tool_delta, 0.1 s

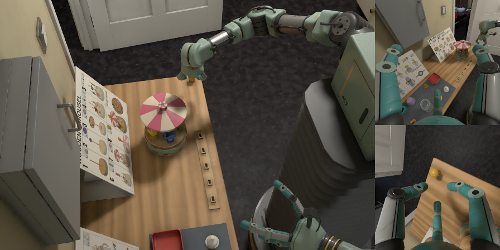R -7 1285 1135, -4 90 44, -1 44 -90, 46, tips 0 -31 147, 27 16 147, -27 15 146. L 162 955 391, -78 25 58, 49 -34 80, 142, tips 0 82 147, 71 -41 147, -71 -41 147. Base. Camera 1406, -2 82 57, 100 2 0

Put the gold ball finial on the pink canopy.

R507491537519489477500t500501500i500500500m500500500 L500500500 B500500500
